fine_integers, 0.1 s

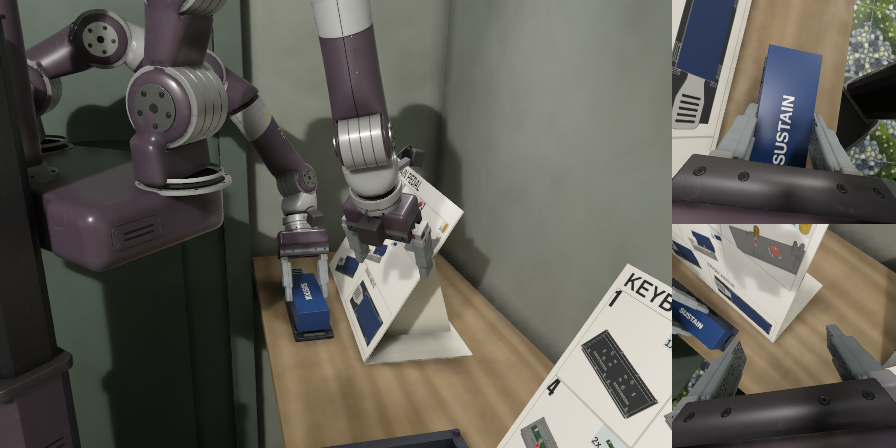R 237 -433 206, 49 3 -87, 4 -100 -1, 94. L 324 -210 51, -34 -35 -87, -71 71 -1, 57. Base. Camera -455 -775 522, 80 51 -32, 54 -84 1
23705,-43312,20644,-30172,-492,-7870,9400,32412,-20972,5132,10125,-24566,2720,5743,0,0,0

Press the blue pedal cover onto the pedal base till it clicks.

23741,-43314,20629,-30176,-509,-7880,9400,32393,-20962,4238,10139,-24578,2759,4742,-14,-6,1
